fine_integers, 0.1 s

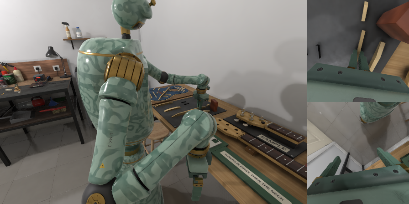R 242 -361 86, -1 1 -100, 18 98 1, 110. L 514 237 18, -1 0 -100, 34 -94 -1, 7. Base. Camera 101 -662 511, 7 90 -42, 99 -10 -4
24167,-36092,8565,-2790,-31225,-98,11000,51449,23741,1792,-30899,-5401,92,697,0,0,0

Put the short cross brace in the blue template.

24164,-36099,8562,-2791,-31226,-99,11000,51429,23780,2279,-30933,-5407,52,0,-14,13,2
